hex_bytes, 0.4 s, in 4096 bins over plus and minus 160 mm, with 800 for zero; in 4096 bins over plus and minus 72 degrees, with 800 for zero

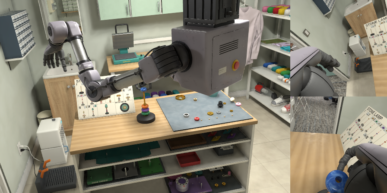R -62 679 1627, -7 92 -38, -95 6 31, 25, tips 15 19 108, 23 73 110, 5 45 63, -12 43 56, -28 39 51. L -455 366 1257, 0 100 0, 64 0 -77, 96, tips 15 12 123, 26 -105 124, 5 -106 125, -16 -106 122, -40 -102 103. Base. Camera 901, -3 41 91, 100 8 0

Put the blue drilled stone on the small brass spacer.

69083EB607E77F07EAE5D800800800800800800800800800800800800800800800800800800800800800000800800800800800800800800800800800800800800800800800800
